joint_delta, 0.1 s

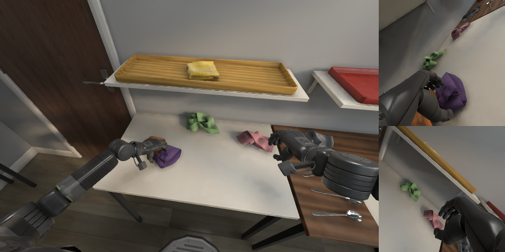R joints 101 75 -119 140 -161 54 -97, 411 -232 281, 33 6 -94, 93 16 34, 30, tips 15 24 124, 21 69 125, 4 69 125, -13 70 121, -27 71 110. L joints 15 42 -31 95 56 -41 -17, 468 218 57, 14 -11 -98, -78 60 -18, 64, tips 15 -7 124, 21 -86 125, 4 -87 125, -13 -87 121, -27 -89 109. Torso joints 394. Base. Head 8 46. Camera 70 11 708, 69 10 -72, 14 -99 0

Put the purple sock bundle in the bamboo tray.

R500500500500500500500501t500500500r500500501l500500500 L497491492477502516483499t500500500i500500500m500501500r500500500l500500500 B500500500 E501500
